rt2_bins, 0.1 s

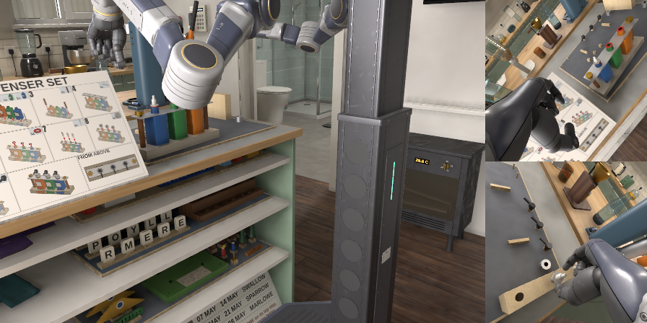R 692 -186 1032, 0 0 -100, 76 65 0, 15, tips 15 26 124, 15 68 126, 7 43 74, -10 40 66, -22 40 59. L 317 425 1155, 0 0 -100, -94 33 0, 22, tips 17 -21 106, 16 -73 108, 6 -43 74, -10 -40 66, -22 -39 60. Base. Camera -580 916 1247, 67 -67 -32, -71 -70 -3

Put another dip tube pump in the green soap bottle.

0 128 128 127 128 128 128 214 128 128 128 128 128 128 128 128 128 128 128 128 128 128 128 128 128 128 128 128 128 197 128 128 128 128 128 128 128 128 128 128 128 128 128 128 128 128 128 128
